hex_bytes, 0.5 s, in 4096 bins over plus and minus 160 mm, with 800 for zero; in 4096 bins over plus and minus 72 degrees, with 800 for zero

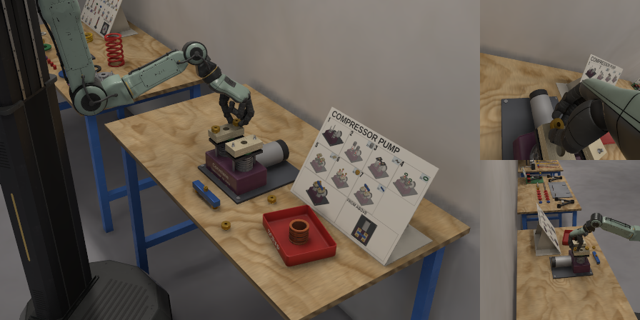R -18 914 1682, 0 100 0, 98 0 -19, 18, tips 22 38 148, 32 75 150, 8 75 150, -14 52 67. Base. Camera 1103, 0 54 84, 100 1 0

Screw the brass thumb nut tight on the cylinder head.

8078038028037FFC67F9B800800800800800800800800800800800800800800800
